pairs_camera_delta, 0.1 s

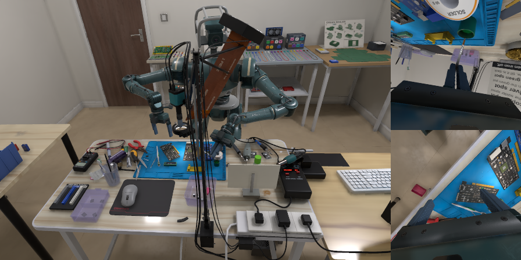R -183 19 1281, 17 91 37, 78 10 -61, 110. L 81 117 1062, -53 79 -30, 77 31 -56, 5. Base. Camera 771, -6 -84 -54

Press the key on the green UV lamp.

R: position x=+0 y=+0 z=+0 | L: position x=+1 y=+2 z=+3 rotation rx=+0.0 ry=+0.1 rz=+0.0 grip=-5 | base forward=+0 left=+0 turn_left=+0.0
